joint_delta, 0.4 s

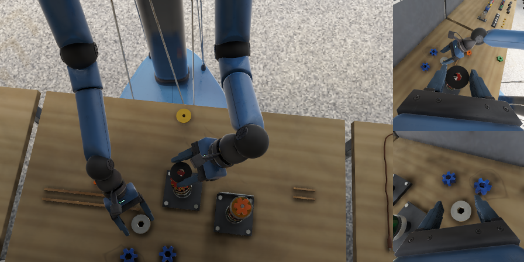R joints -9 16 63 27 -36 143, 659 -59 63, 64 38 -67, 51 -86 -1, 74. L joints 4 17 103 49 -104 118, 548 81 285, 15 -73 -67, -98 -21 0, 54. Torso joints 783. Base. Camera 733 128 1220, -30 0 -95, 2 100 -1

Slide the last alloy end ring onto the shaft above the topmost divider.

R497501497489505512500 L490504491492515500490 B500500500
